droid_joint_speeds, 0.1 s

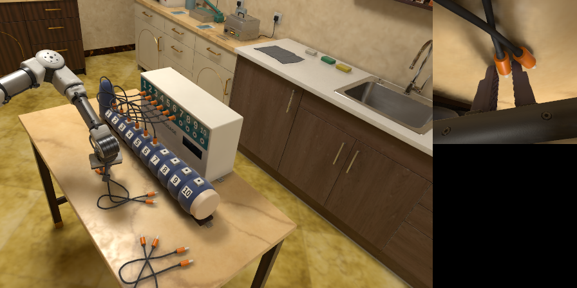R joints -34 97 117 120 -73 -94 -166, 635 -28 819, 12 51 -85, -97 22 0, 18. Torso joints 670. Base. Camera 281 -960 1687, 58 56 -59, 75 -64 13

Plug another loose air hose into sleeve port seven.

[0.00, 0.00, 0.00, 0.00, 0.00, 0.00, 0.00, 0.83, 0.000, 0.000, 0.000, 0.00]
